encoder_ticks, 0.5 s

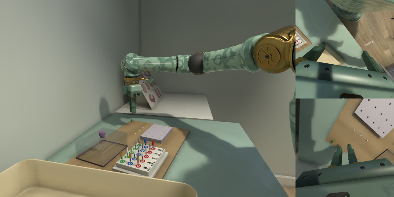R joints -7 80 23 70 117 -112 13, 357 -689 89, 0 1 -100, 0 100 1, 17. L joints 134 13 -81 119 -88 107 -106, 285 1 319, 0 0 -100, 0 100 0, 110. Torso joints 249. Base. Camera 611 65 335, -39 -89 -24, -92 40 0
1971,2960,2311,2847,3375,779,2196,17,3576,2195,1131,3398,1043,3267,840,110,249,0,0,2048

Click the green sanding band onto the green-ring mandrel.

2296,2929,2020,2643,3295,823,2029,17,3575,2195,1131,3399,1043,3267,841,110,249,0,0,2048
